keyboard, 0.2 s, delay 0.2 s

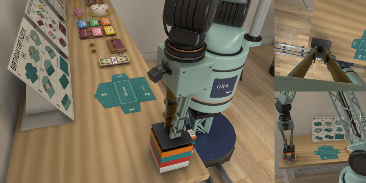R 105 488 451, 0 100 0, -33 0 95, 24. Camera 1387, 0 62 78, 100 -1 0

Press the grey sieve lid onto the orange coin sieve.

> f5 x9
